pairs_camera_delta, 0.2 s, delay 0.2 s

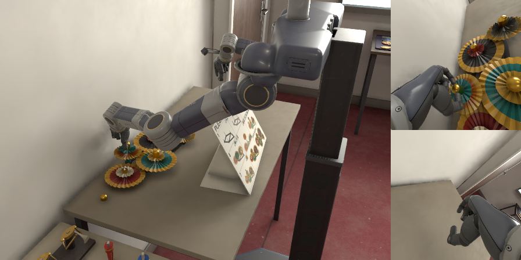R 111 -244 1875, 0 87 49, -16 -49 86, 22, tips 17 21 106, 17 73 107, 7 43 74, -10 40 66, -21 39 60. L -280 66 1583, 0 87 50, 12 50 -86, 13, tips 18 -27 106, 18 -66 108, 6 -45 63, -10 -42 56, -22 -42 51. Base. Camera 1735, 0 -86 -50

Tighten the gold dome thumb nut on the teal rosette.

R: position x=+0 y=+0 z=+0 thumb thumb_x=+0 thumb_y=+0 thumb_z=+0 index index_x=+0 index_y=+0 index_z=+0 middle middle_x=+0 middle_y=+1 middle_z=-1 ring ring_x=+0 ring_y=+0 ring_z=+0 little little_x=+0 little_y=+0 little_z=+0 | L: position x=+2 y=+1 z=+0 rotation rx=+0.1 ry=-25.1 rz=-14.8 grip=+7 thumb thumb_x=+0 thumb_y=+5 thumb_z=+1 index index_x=-1 index_y=-4 index_z=+0 middle middle_x=+0 middle_y=+0 middle_z=+1 ring ring_x=+0 ring_y=+0 ring_z=+0 little little_x=+1 little_y=+1 little_z=+1 | base forward=+0 left=+0 turn_left=+0.0
